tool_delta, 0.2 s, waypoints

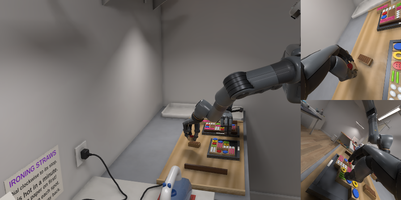R 416 610 1524, -13 88 -45, -24 -47 -85, 36, tips 16 20 123, 26 73 125, 6 73 125, -13 40 67. L 211 617 1488, -1 100 0, 52 0 -85, 27, tips 17 -26 124, 26 -69 125, 6 -69 124, -14 -42 57. Base. Camera 709, -1 26 97, 100 3 0

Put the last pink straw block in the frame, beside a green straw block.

R480475458507490520536t500481501i501519500m500520500r500500500 L543523491496501520486t501491498i500504499m500504499r500500500 B500500500
